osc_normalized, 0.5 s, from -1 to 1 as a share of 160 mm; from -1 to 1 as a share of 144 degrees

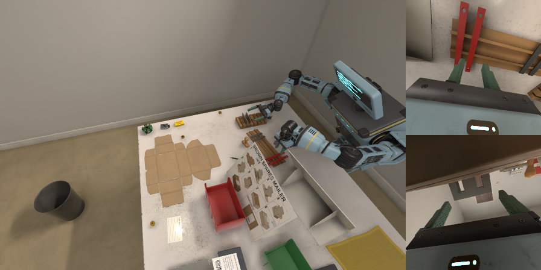R 682 -296 77, 97 11 -20, -11 99 1, 110. L 612 51 75, 0 -1 -100, 27 -96 1, 40. Base. Camera 1188 733 1107, -7 -65 -75, -99 15 -3

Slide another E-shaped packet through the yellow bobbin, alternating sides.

[0.109, 0.000, -0.059, -0.001, -0.010, 0.000, -0.89, 0.000, 0.000, 0.000, 0.000, 0.000, 0.000, 0.27, 0.000, 0.000, 0.000]
